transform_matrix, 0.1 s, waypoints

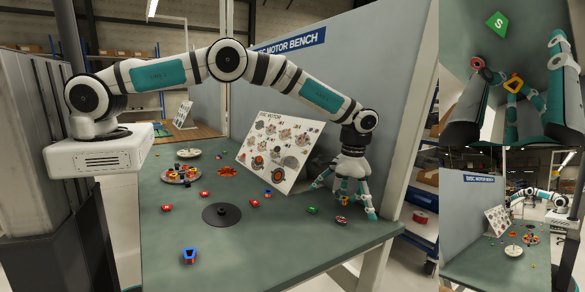R 773 -123 44, 0 0 -100, 96 29 0, 26, tips 0 -20 146, 94 -31 143, 13 18 146, -12 17 145, -96 -32 142. Base. Camera 280 -595 389, 18 94 -28, 98 -19 -1
matrix: -0.291 0.957 0.000 0.773 0.957 0.291 0.002 -0.123 0.002 0.001 -1.000 0.044; gripper: 0.026; thumb: 0.000 -0.020 0.146; index: 0.094 -0.031 0.143; middle: 0.013 0.018 0.146; ring: -0.012 0.017 0.145; little: -0.096 -0.032 0.142
base: 0.000 0.000 0.000

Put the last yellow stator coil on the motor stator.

matrix: -0.289 0.957 0.000 0.697 0.957 0.289 -0.004 -0.136 -0.004 -0.001 -1.000 0.056; gripper: 0.011; thumb: 0.000 -0.011 0.142; index: 0.092 -0.031 0.144; middle: 0.009 0.010 0.142; ring: -0.010 0.013 0.143; little: -0.100 -0.033 0.140
